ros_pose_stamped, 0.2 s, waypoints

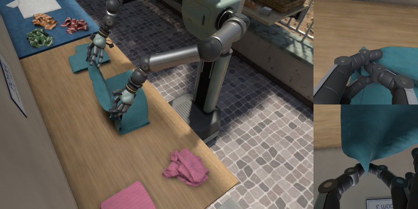R 764 -183 1108, 69 -1 -72, 1 100 0, 1, tips 0 -10 145, 23 81 144, 0 8 146, -23 78 145. L 805 178 1004, 68 -1 -73, -1 -100 0, 0, tips 0 6 140, 23 16 138, 0 -10 149, -23 15 139. Base. Camera 1011 871 1898, -36 -53 -77, -83 56 -1
right_pose: {position: {x: 0.7644, y: -0.1829, z: 1.1084}, orientation: {x: 0.005, y: 0.928, z: -0.001, w: 0.373}}
right_gripper: {position: 0.0010}
right_thumb: {thumb_x: 0.0000, thumb_y: -0.0105, thumb_z: 0.1446}
right_index: {index_x: 0.0230, index_y: 0.0810, index_z: 0.1442}
right_middle: {middle_x: 0.0000, middle_y: 0.0082, middle_z: 0.1462}
right_ring: {ring_x: -0.0230, ring_y: 0.0775, ring_z: 0.1450}
left_pose: {position: {x: 0.8045, y: 0.1783, z: 1.0044}, orientation: {x: 0.930, y: -0.007, z: 0.367, w: 0.001}}
left_gripper: {position: 0.0000}
left_thumb: {thumb_x: 0.0000, thumb_y: 0.0058, thumb_z: 0.1403}
left_index: {index_x: 0.0230, index_y: 0.0158, index_z: 0.1383}
left_middle: {middle_x: 0.0000, middle_y: -0.0096, middle_z: 0.1491}
left_ring: {ring_x: -0.0230, ring_y: 0.0150, ring_z: 0.1385}
base: {forward: 0.0000, left: 0.0000, turn_left: 0.000}

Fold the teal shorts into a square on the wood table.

right_pose: {position: {x: 0.8005, y: -0.1833, z: 1.1184}, orientation: {x: 0.004, y: 0.926, z: -0.001, w: 0.377}}
right_gripper: {position: 0.0000}
right_thumb: {thumb_x: 0.0000, thumb_y: 0.0214, thumb_z: 0.1243}
right_index: {index_x: 0.0230, index_y: 0.0807, index_z: 0.1444}
right_middle: {middle_x: 0.0000, middle_y: -0.0361, middle_z: 0.1116}
right_ring: {ring_x: -0.0230, ring_y: 0.0771, ring_z: 0.1446}
left_pose: {position: {x: 0.8225, y: 0.1781, z: 1.0094}, orientation: {x: 0.929, y: -0.007, z: 0.371, w: 0.002}}
left_thumb: {thumb_x: 0.0000, thumb_y: -0.0115, thumb_z: 0.1280}
left_index: {index_x: 0.0230, index_y: 0.0155, index_z: 0.1378}
left_middle: {middle_x: 0.0000, middle_y: 0.0159, middle_z: 0.1365}
left_ring: {ring_x: -0.0230, ring_y: 0.0156, ring_z: 0.1381}
base: {forward: -0.0003, left: 0.0000, turn_left: 0.000}
